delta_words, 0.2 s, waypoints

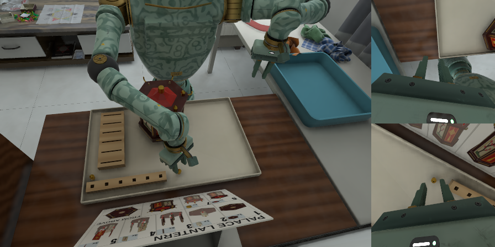R 26 656 299, 14 99 -10, -64 1 -77, 34. L 308 472 589, 1 100 0, -99 1 16, 27. Base. Camera 721, 6 80 59, 100 -7 0

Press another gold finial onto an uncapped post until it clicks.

R down 11 near 1 tipaway 0 L left 1 tipaway 0 B500500500
